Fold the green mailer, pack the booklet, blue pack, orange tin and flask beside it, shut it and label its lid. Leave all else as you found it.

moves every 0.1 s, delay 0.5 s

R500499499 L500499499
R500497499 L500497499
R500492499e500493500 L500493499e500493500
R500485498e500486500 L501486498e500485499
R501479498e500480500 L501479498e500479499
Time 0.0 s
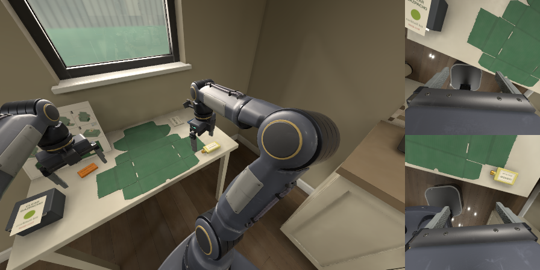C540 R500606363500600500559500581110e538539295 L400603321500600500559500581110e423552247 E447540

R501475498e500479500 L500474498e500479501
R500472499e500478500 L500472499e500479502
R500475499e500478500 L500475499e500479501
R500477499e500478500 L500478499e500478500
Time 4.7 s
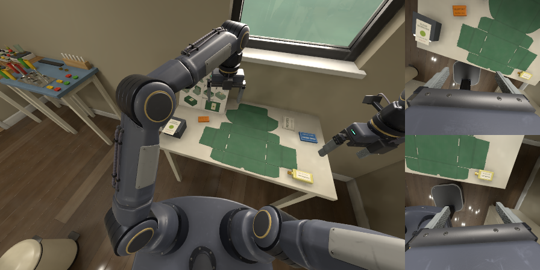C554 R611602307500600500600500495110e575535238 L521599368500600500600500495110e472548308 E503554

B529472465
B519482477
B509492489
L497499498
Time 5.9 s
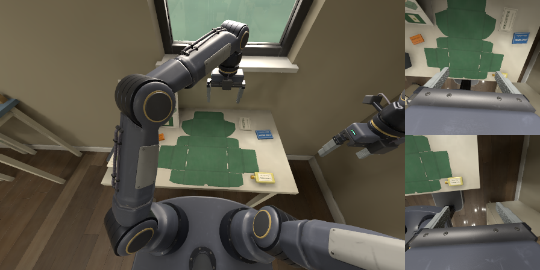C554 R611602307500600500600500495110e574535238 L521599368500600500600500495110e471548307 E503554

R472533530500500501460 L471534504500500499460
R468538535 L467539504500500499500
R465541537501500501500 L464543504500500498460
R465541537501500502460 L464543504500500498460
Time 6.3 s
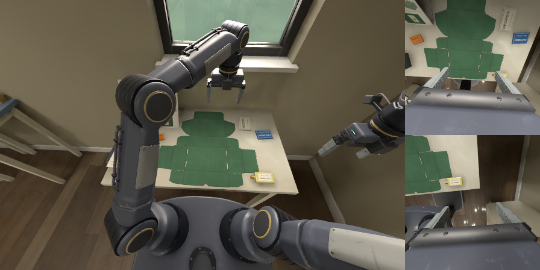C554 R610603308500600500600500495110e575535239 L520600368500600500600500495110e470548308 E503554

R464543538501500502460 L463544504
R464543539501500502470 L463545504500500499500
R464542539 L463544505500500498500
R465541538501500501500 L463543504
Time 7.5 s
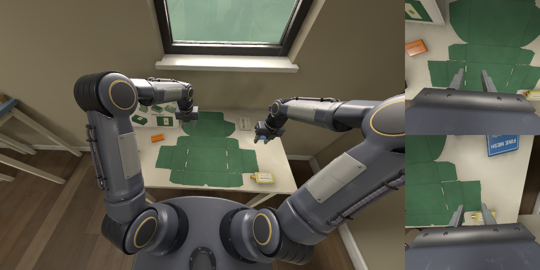C554 R569654353494600500600506495040e583546293 L478654373506600499600494495040e447551315 E503554

R488515514 L488515501
hold
L500499499
hold
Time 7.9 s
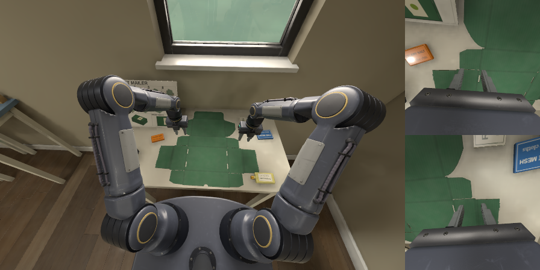C554 R555672369492600500600508495040e577559312 L464672375509600499600491496040e441558321 E503554

hold
hold
hold
R500498499 L500498499
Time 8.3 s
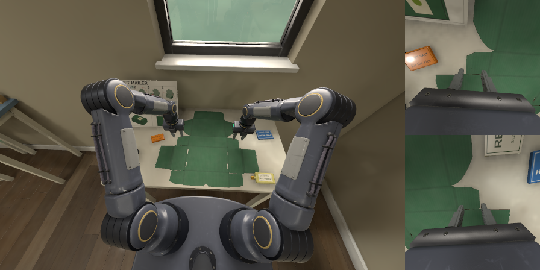C554 R552674371492600500600508495040e575562316 L462675376508600499600492496040e439561323 E503554

hold
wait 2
R501513499 L499513499
R502525499 L497525499
R503531499 L497531500
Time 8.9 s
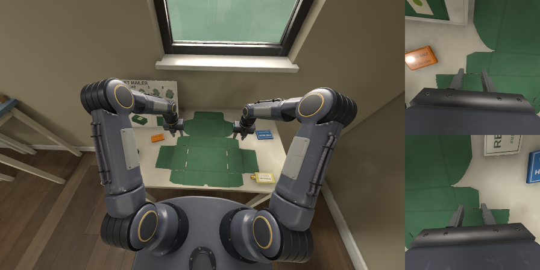C554 R552674371492600501600508495040e575562316 L462674376508600500600492496040e439560323 E503554

R502525500 L498525500
R501519499 L499518499
R500513498 L499513499
R500507499 L500507500
hold
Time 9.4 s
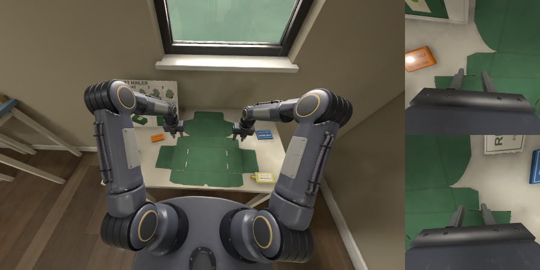C554 R553681371492600500600508495040e575567320 L461681376508600499600492496040e440565326 E503554

L500503499500501499500
hold
hold
R494501499 L505502498
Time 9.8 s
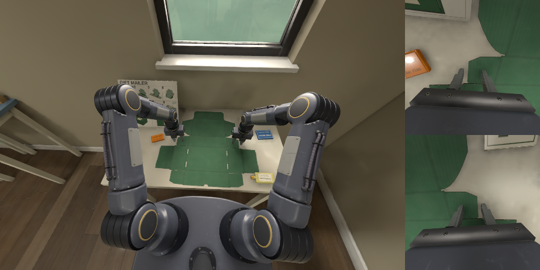C554 R553688372492600501600508495040e575570322 L461688376508600500600492496040e440569329 E503554

R490500500 L509501498
R489499500 L510500498500500499500
R492497500 L508498499
R496492499 L505492498
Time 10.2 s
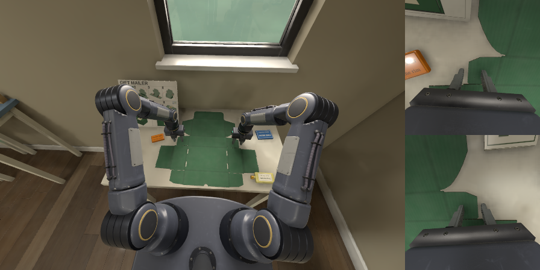C554 R553688372492600501600508495040e575571323 L461688376508600500600492495040e440569329 E503554

R496485499 L506486498
R493479499 L508480498
R491479499 L509478499
R496486499 L504485499
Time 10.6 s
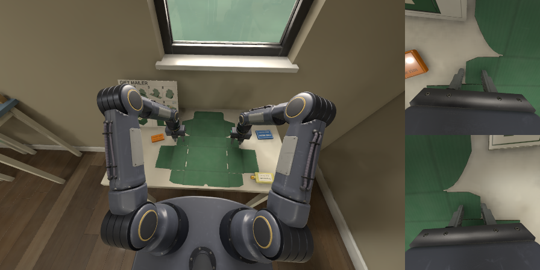C554 R551688372493600500600507495041e573570323 L463688376508600500600492495041e442568329 E503554

R503496499500499503500 L496496499500500497500
R510509498500500511500 L490510499499500490500
R511517499501500518500 L489517500499500483500
R504515499501500514500 L497515500499500486500
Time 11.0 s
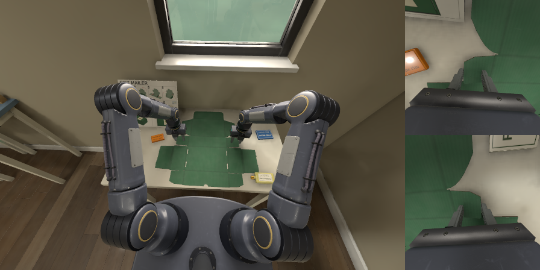C554 R550682372493600500600507495041e572566320 L464682376508600500600492495042e442564326 E503554

R493505500501500506500 L507504499500500493500
R487490499 L513491498
R487481499 L512481498
R481473500 L518474497
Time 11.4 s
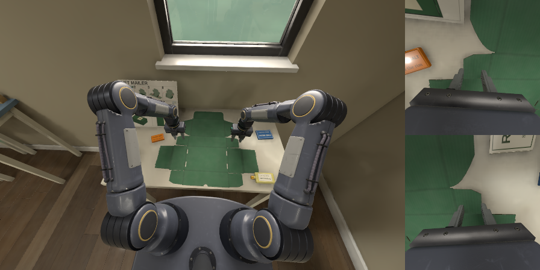C554 R552682371484599500599516495040e582570319 L462683376517599499599483495040e432568327 E503554

R474472500500500502500 L526472497
R466476501 L534476496500501497500
R460484501500500505500 L540483496500501496500
R458493501500499506500 L542492496499501494500
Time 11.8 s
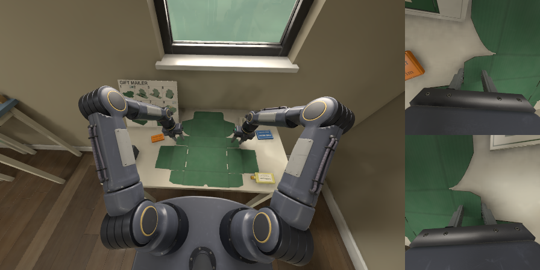C554 R551683372475597501597525495042e584570318 L463683376525597499597474496042e430568326 E503554

R463498501500499506500 L537497498500500494500
R465502500501500506500 L532500497500500494500
R469508500501500506500 L530508496500500494500
R474517500501500506500 L524516498500500495500
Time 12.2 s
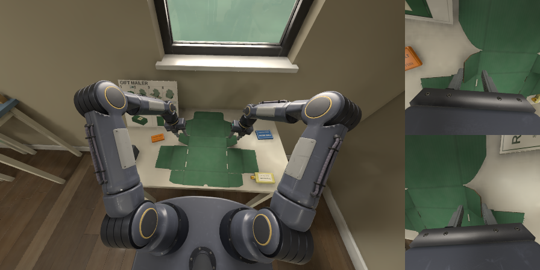C554 R542671373476597502597524495041e578564317 L472672376525597499597475496042e435562324 E503554

R479521501501500505500e500521514 L520521498500500495500
R485523500500500503500 L515522498
R490521500 L510521498
R491517498500500501500 L506517498
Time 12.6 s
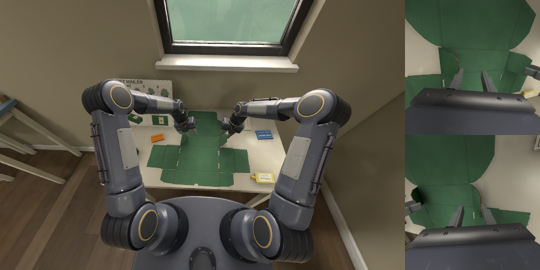C554 R527671373468595502595532495040e575566319 L487672375532595498595468495040e439564326 E503554

R491510497
R494491497500500500500 L494490500500500501500
R501472496500499498500 L487471499501500504500
R517457492499499491500 L472457497501500511500
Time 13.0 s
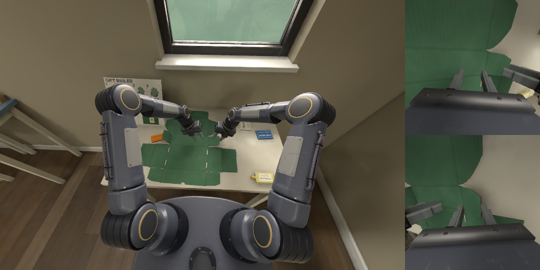C554 R521680373464593502593536495042e574573324 L494680374537593498593463495040e441571330 E503554

R538455487499500485500 L459455491501500516500
R546464471499501485500 L453465477501500515500
R545480454499500488500 L452480459500500512500
R534496439499500492500 L459497443500500508500
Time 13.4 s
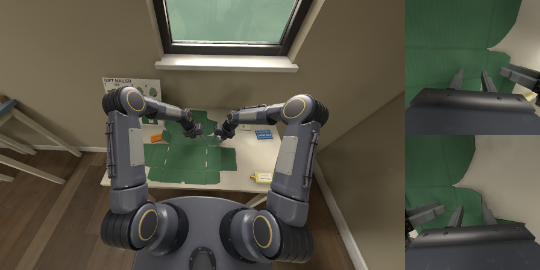C554 R520680373466594502594534495041e572570322 L494681374536593498593464495040e441568328 E503554

R522507433500500496500 L470508436500500505500
R516513428500500497500 L476514431500500503500
R514514428 L478514430500500503500
R513514431499500498500 L479514433
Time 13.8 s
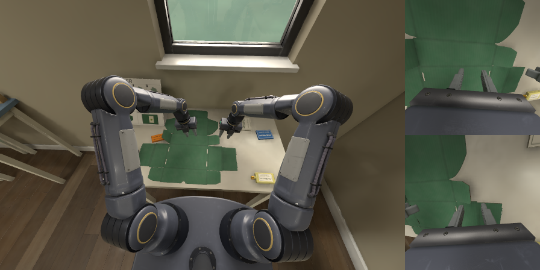C554 R535665365483598501598517495040e572554309 L478665368518598500598482495040e441552315 E503554

R513516435499500498500 L480516437500500502500
R510521450 L484521452
R507527469 L489527470499500501500
R505530486499500499500 L493530486
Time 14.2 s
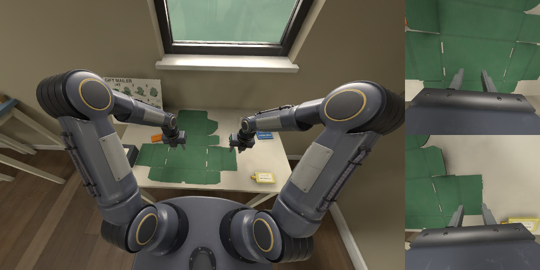C554 R544668338489599501599511495040e575545297 L466668342512599500599488495040e437544303 E503554

R504529494 L496529494
R502522499 L498522498
R500514499 L499514499
R500507499 L500507499
